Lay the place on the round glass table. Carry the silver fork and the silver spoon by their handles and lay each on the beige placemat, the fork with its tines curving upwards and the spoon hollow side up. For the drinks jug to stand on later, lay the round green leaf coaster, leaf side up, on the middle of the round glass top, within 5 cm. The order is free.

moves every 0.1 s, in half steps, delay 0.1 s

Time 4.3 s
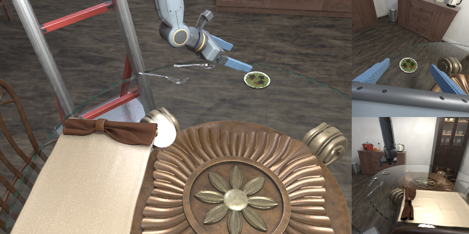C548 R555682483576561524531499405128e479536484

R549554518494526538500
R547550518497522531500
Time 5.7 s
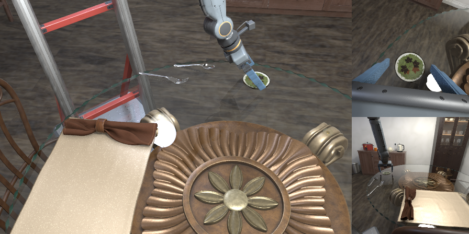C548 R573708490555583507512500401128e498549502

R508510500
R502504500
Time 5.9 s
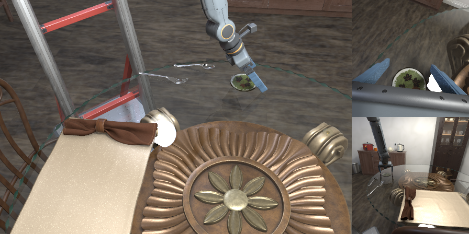C548 R575710490555583507512500401128e500552502

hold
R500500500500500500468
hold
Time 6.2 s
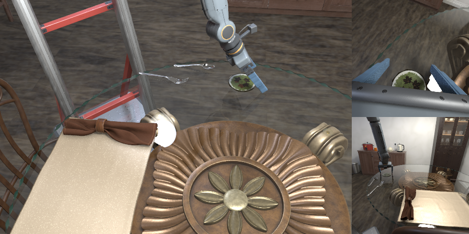C548 R575711490555583507512500401128e500553502

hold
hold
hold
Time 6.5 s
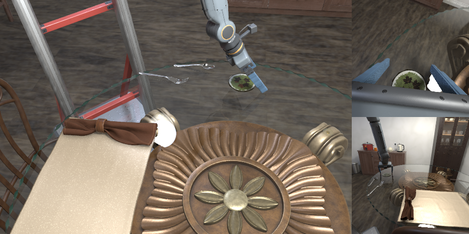C548 R575711490555583507512500401126e500553502

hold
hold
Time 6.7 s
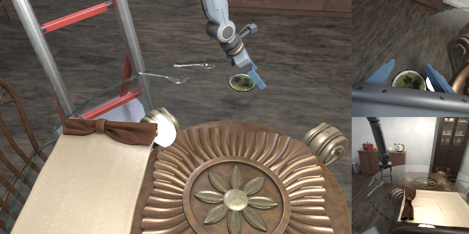C548 R575711490555583507512500401096e500553502

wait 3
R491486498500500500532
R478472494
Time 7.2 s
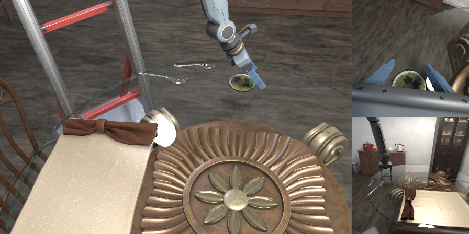C548 R575711490555583507512500401096e500553502

R459472490
R442484488
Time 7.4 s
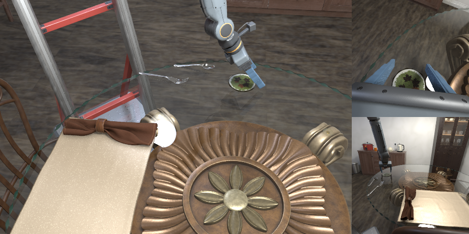C548 R573708489556583507512500401097e498550501

R442502488500502500500
R455518489
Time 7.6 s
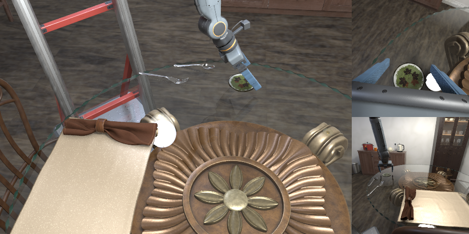C548 R566706488556583507512500401128e496546499

R474526495
R489522498
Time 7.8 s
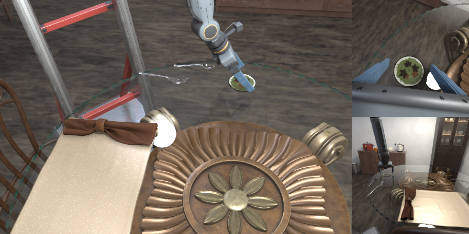C548 R561707487556583506511500401128e495547497

R498514500
hold
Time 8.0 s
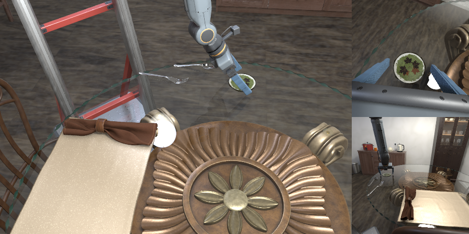C548 R560710487556583506511500401128e495549496

hold
R502500500500500500468
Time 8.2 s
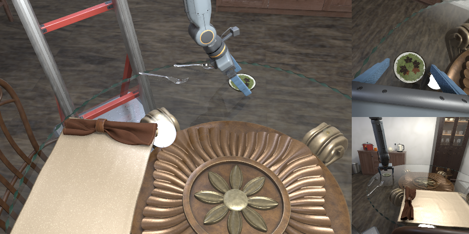C548 R560710487556583506511500401128e495549496

hold
R500500500
hold
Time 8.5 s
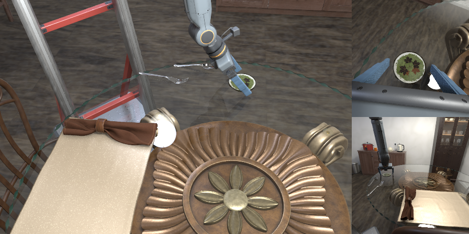C548 R560711487556583506511500401128e495549496

hold
hold
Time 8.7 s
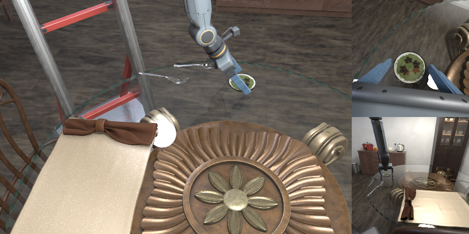C548 R560710487556583507511500401105e495549496

hold
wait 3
R500478500
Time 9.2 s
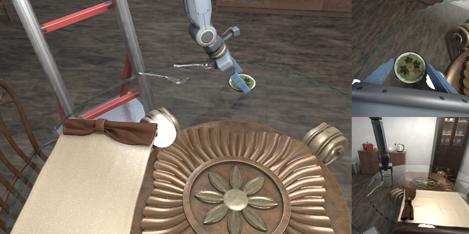C548 R560710487556583506511500401102e495549496

R499456494
R491446469
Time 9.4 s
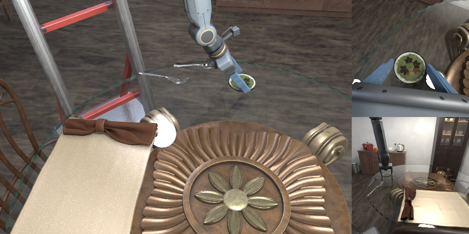C548 R560709487556583506511500401102e495548496

R483450438500502500500
R477462413500508500500
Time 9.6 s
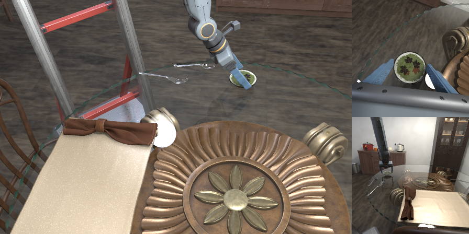C548 R559703484556583506511500401102e492543496

R476480401500512500500
R476494397500516500500
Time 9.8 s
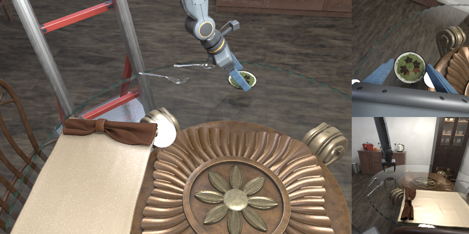C548 R557699475556583505508500400102e488540492

R473500395500518500500
R473500395500520500500
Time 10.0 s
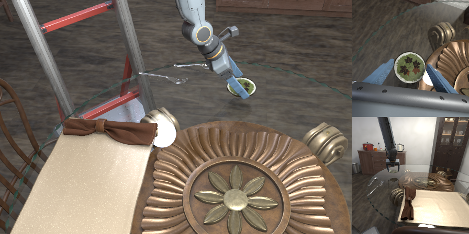C548 R554698463556583502503500400102e484540486

R473500393498520500500
R473500393498520500500
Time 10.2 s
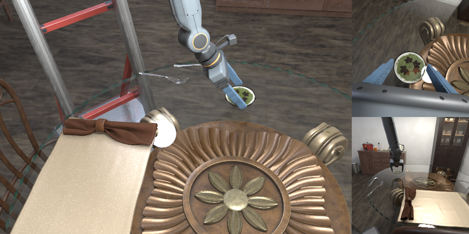C548 R551698452556583498496501400102e480542481

R475500395500520500500
R475500395500520500500
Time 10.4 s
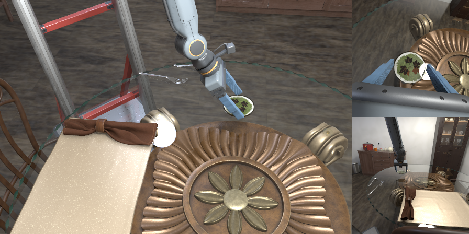C548 R548698440556583494488500401102e477543477

R473500395498520500500
R473500395498520500500
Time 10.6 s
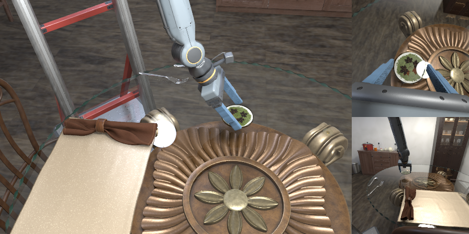C548 R545698429555583490481501402102e474545473

R473500395500520500500
R473500393500520500500
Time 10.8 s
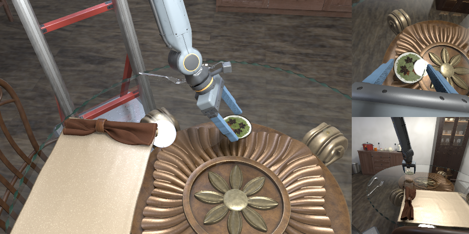C548 R543698417554583485474500404102e471548469

R473500395498518500500
R473500395498518500500
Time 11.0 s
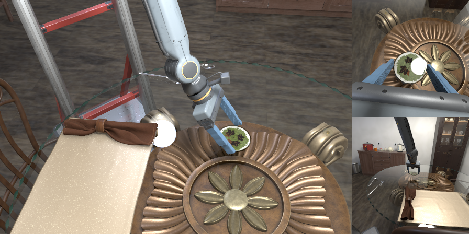C548 R539699406553583482466501406102e468551465

R471504396500518500500
R474510397500514500500
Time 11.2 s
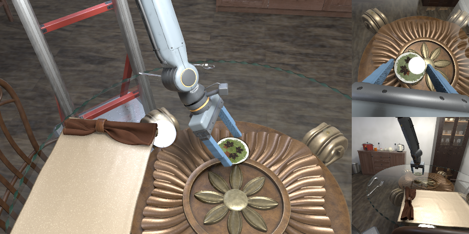C548 R536699394551583478460500408102e465554462

R475520403498510500500
R481536424
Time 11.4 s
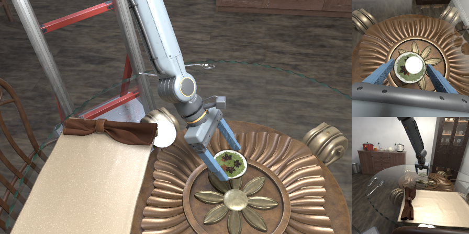C548 R534700383550583476455501410102e462560459

R489548449
R494542473
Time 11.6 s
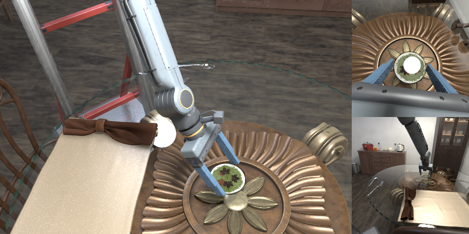C548 R531704374549583474454500411102e460567456

R497528488
R500514498
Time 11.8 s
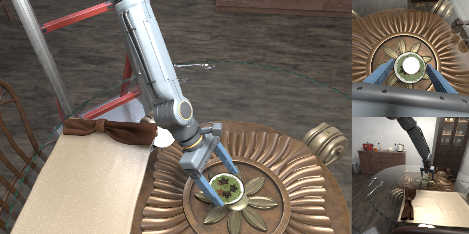C548 R530709370549583474453500412102e460574454

hold
hold
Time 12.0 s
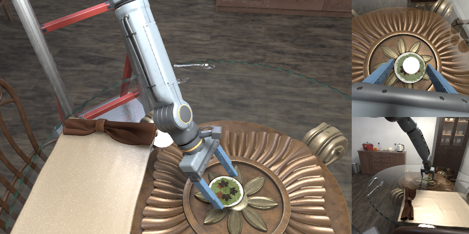C548 R530711370549583474453500412102e460576454

hold
R502500500500500500521
hold
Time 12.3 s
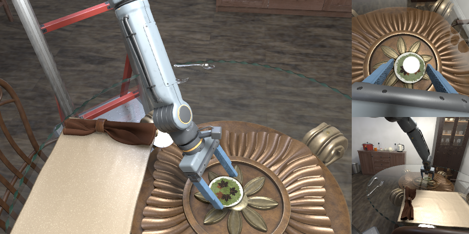C548 R530711370549583474453500412102e460576454

hold
hold
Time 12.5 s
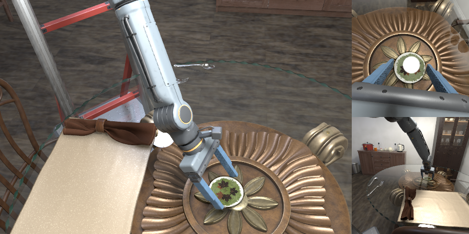C548 R530711370549583474453500412102e460576454

hold
hold
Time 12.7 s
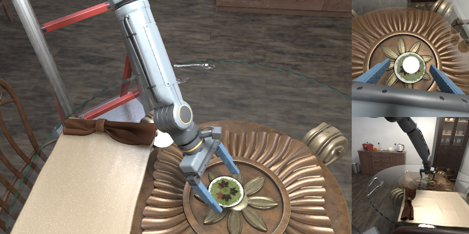C548 R530711370549583474453500412123e460576454

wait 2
R493478504
R486458511
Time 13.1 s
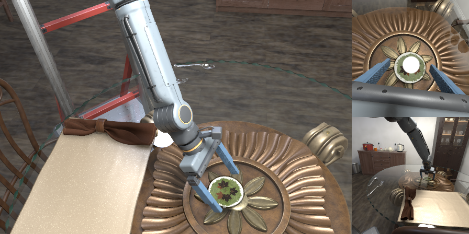C548 R530711370549583474453500412123e460576454

R475446534505502503500
R466450561508502507500
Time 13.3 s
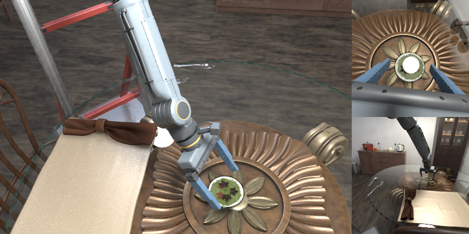C548 R529706371549583473453499412123e459570454

R461458582511502512500
R460474597512502516496
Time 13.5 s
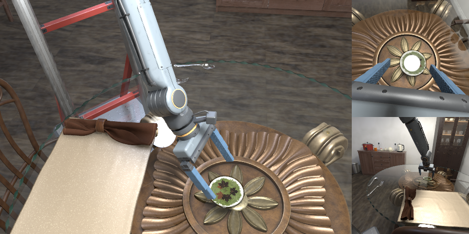C548 R525700377547584475452501412123e458560456

R459486603511502520500
R457492605507504523484
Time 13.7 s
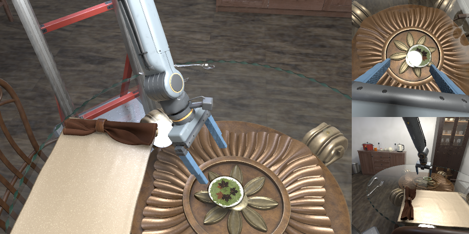C548 R521697387542588478451501413123e459551460

R459494603505504521500
R459494603502502520481
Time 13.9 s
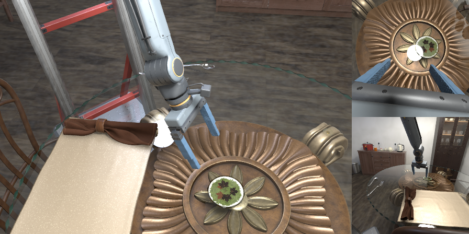C548 R516696398535591479450499413111e460543464

R459494603502502518500
R461494603499502516486
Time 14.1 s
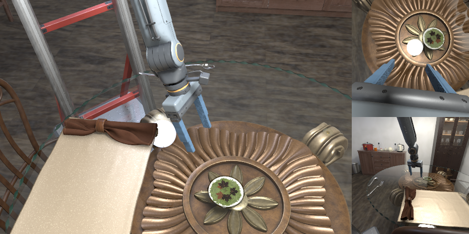C548 R512695409528594479449496414092e462537469

R461494603499500513500
R461494603499498513486
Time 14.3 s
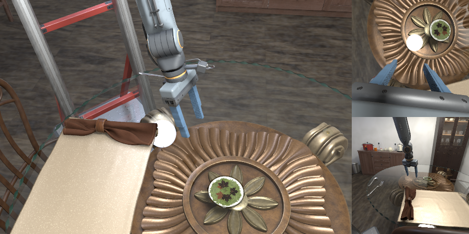C548 R508694420522595479449493414078e463531474

R459494603498496511500
R459496603498496509486
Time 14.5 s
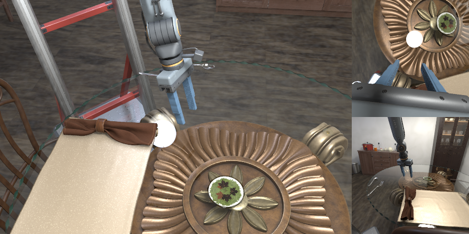C548 R504693431519596478450490414064e465527478

R459498601497496507500
R460498599499494506489
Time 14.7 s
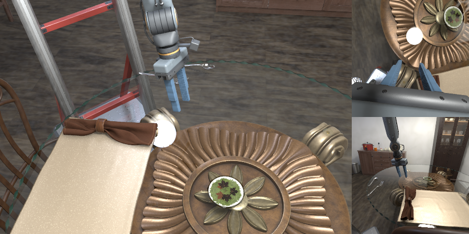C548 R500692442515596477451487414050e466523483

R462500598501494506500
R464504600501494504497
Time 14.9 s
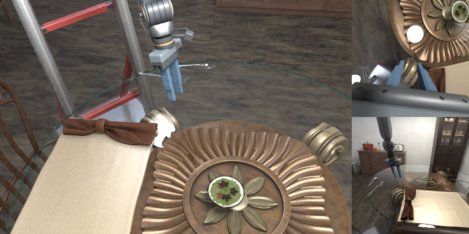C548 R496691453514596476454485413039e468520488

R464510600504494499500
R466514599507494496500
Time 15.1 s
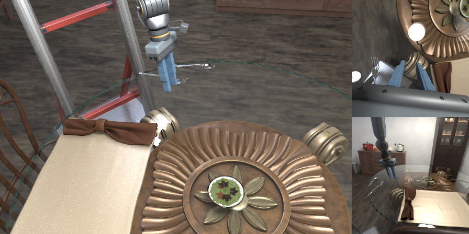C548 R492692464513596477456485412036e470518492

R464518600510494498500
R464522600513494501500
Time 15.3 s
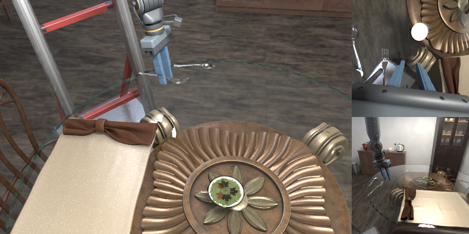C548 R488693475515597479458487410036e472518494

R465524594513492503500
R468522587513490505500
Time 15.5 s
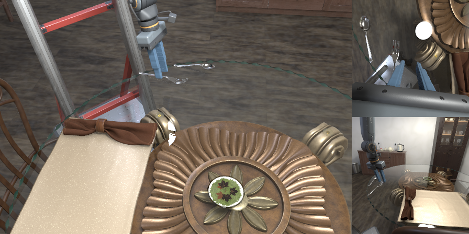C548 R484695486515597483460491409036e475520496

R474516567510492506500
R481512545507494505500
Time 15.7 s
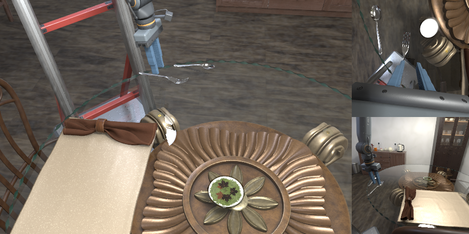C548 R480698496514598489463494407036e479522498

R491508524505496503500
R497502507
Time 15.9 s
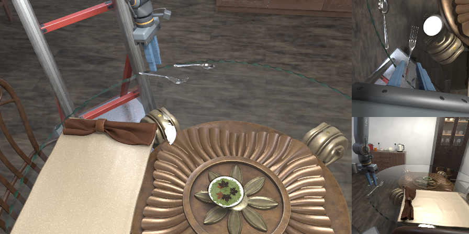C548 R478699501512599491465496406036e481524499

hold
hold
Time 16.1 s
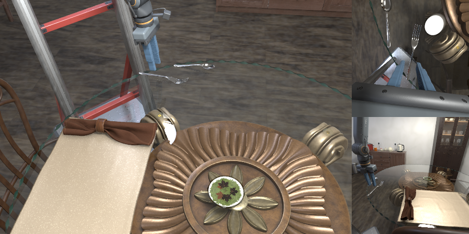C548 R478699502512599492466496406036e482524499

R503516495500502500500
R504532491
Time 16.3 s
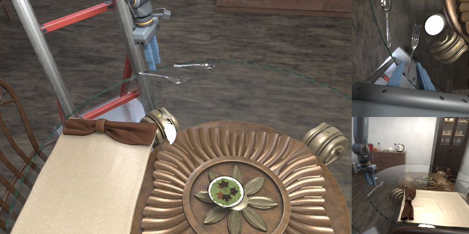C548 R478699502512599492466497406036e481524499

R505542493500504500500
R505544495500504500486
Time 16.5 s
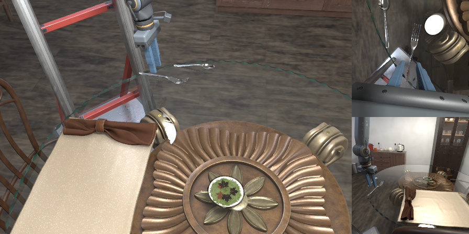C548 R478703501512599492465497406036e483528497

R505538497
R503526497
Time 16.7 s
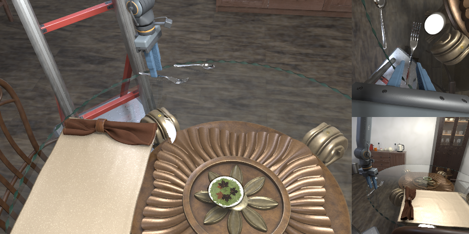C548 R479708501511599492464497407036e486533496

R502512500
hold
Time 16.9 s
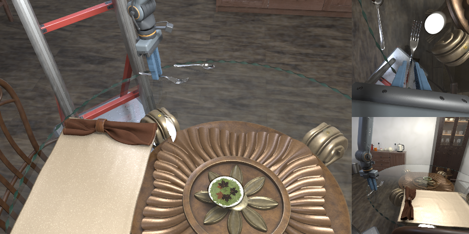C548 R479711500511599492464497407022e488536495

R500504498
R500504498500502500478
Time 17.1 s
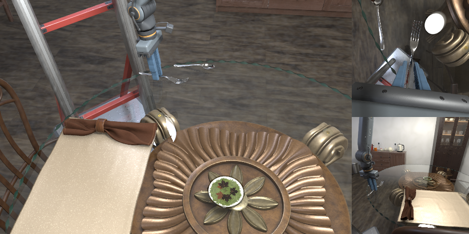C548 R479711500511599492464497407022e488537495

hold
R500502498
